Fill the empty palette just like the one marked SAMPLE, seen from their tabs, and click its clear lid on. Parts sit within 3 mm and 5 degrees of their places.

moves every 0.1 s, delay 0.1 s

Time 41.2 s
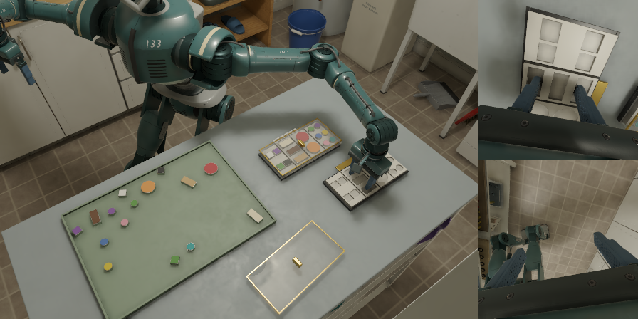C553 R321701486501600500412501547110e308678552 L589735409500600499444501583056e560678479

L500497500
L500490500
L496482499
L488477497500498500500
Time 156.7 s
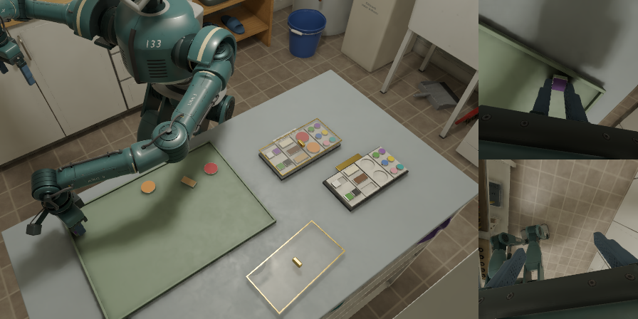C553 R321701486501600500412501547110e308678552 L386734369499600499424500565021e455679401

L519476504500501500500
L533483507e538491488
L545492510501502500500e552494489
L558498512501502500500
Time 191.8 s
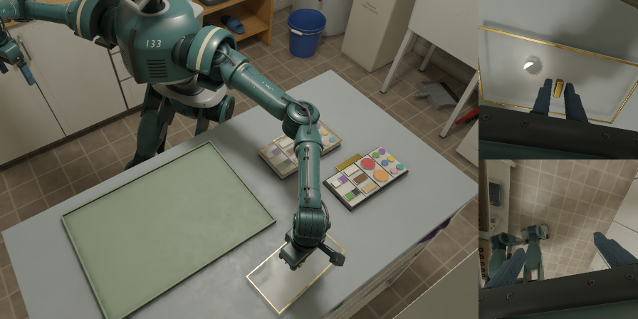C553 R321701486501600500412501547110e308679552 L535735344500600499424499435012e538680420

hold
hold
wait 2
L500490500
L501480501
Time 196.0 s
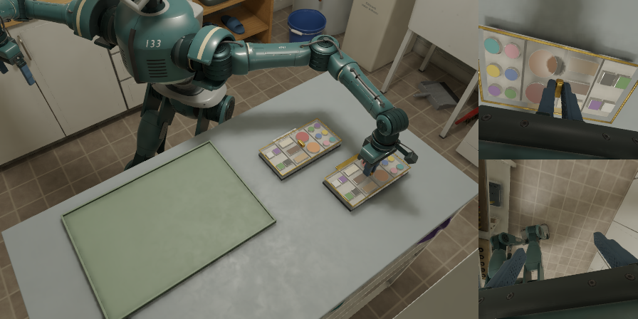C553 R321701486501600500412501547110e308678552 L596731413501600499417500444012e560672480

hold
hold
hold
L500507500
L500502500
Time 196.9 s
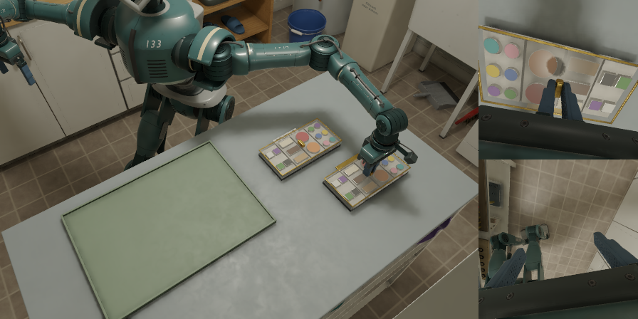C553 R321701486501600500412501547110e308678552 L596731413501600499417500444012e560672481

L500498500500500500515
hold
hold
hold
L500496500
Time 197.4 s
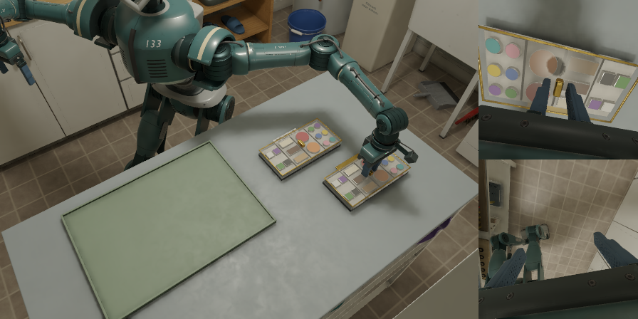C553 R321701486501600500412501547110e308678552 L596730413501600499417500444027e560672481

L500489500
L498484501
L495484503
L489481507
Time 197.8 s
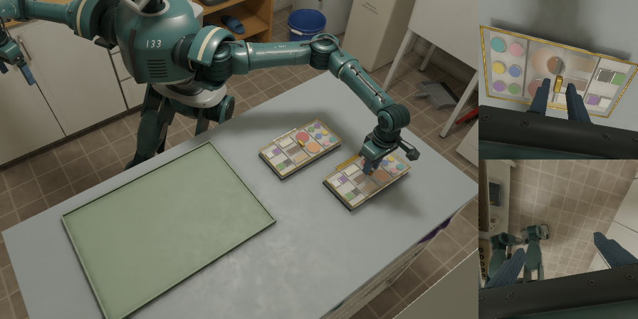C553 R321701486501600500412501547110e308678552 L595725413501600499417500444027e560670482

L483473510
L480467512
L479465513
L481471511
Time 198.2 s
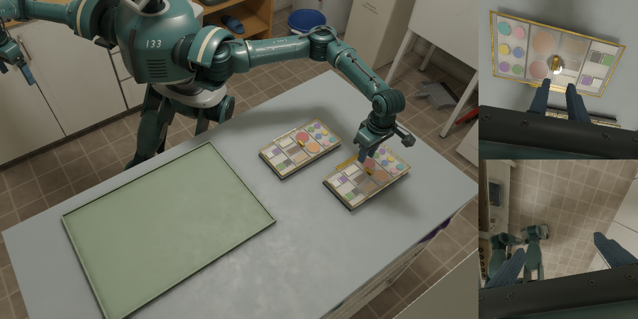C553 R321701486501600500412501547110e308678552 L589715417501600499417500444027e559667487

L486479508e498497508
L492488504
L497495502
hold
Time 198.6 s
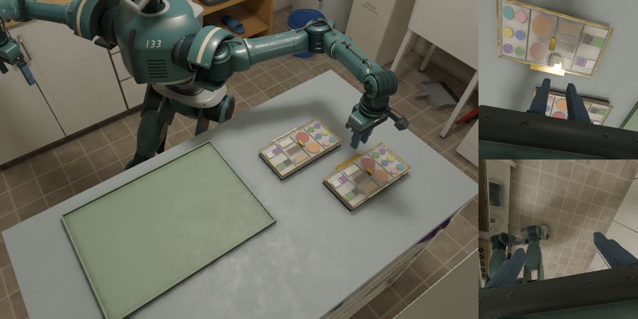C553 R321701486501600500412501547110e308678552 L583705421501600499417500444027e557665491

L500500500501501500500
hold
L500500499500500500500
hold
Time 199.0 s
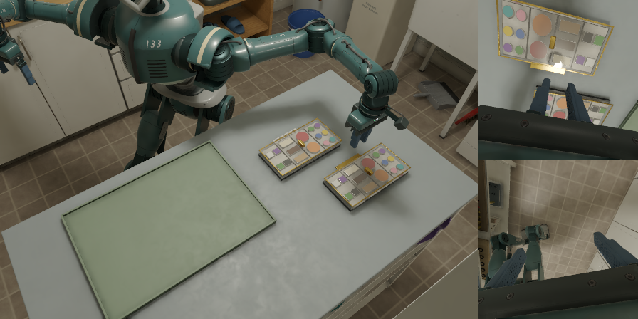C553 R321701486501600500412501547110e308678552 L583705421501600500417500445027e558665491

hold
hold
hold
hold
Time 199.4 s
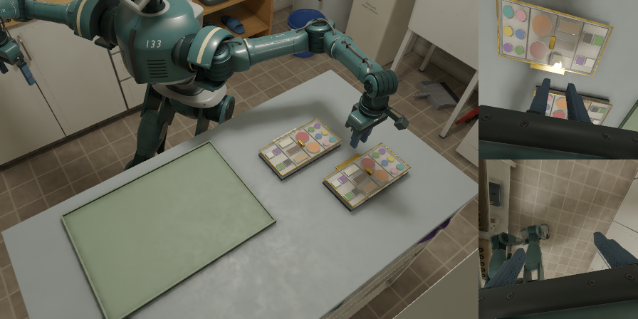C553 R321701486501600500412501547110e308678552 L583705421501600499417500444027e558665491

hold
hold
hold
hold
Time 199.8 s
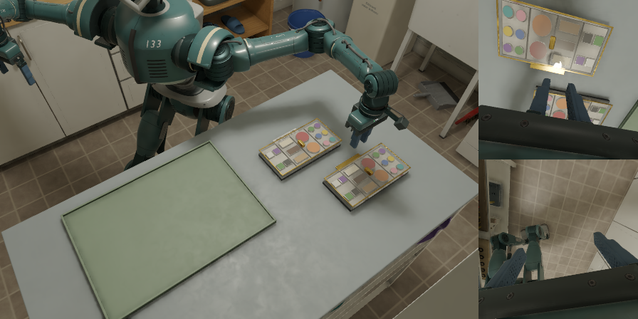C553 R321701486501600500412501547110e308678552 L583705421501600499417500444027e558665491

done
